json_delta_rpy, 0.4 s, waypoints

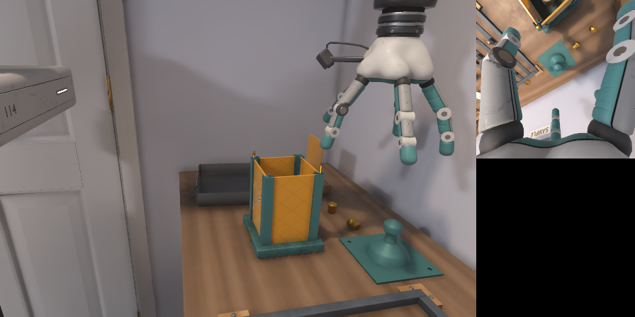R 678 -58 212, 0 0 -100, 100 -1 0, 158, tips 0 -90 147, 110 -36 132, 53 72 147, -52 71 147, -105 -34 136. Base. Camera 369 -463 342, 19 92 -34, 98 -19 1

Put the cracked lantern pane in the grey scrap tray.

{"arm": {"position": {"x": -11.4, "y": 4.3, "z": 0.0}, "grip": 0.96, "thumb": {"thumb_x": 0.0, "thumb_y": 9.2, "thumb_z": -0.3}, "index": {"index_x": 3.2, "index_y": -1.4, "index_z": -2.6}, "middle": {"middle_x": -2.5, "middle_y": -4.3, "middle_z": -0.4}, "ring": {"ring_x": 2.1, "ring_y": -3.7, "ring_z": -0.4}, "little": {"little_x": -8.4, "little_y": -2.4, "little_z": -7.1}}, "base": {"forward": -0.3, "left": 0.1, "turn_left": 0.0}}
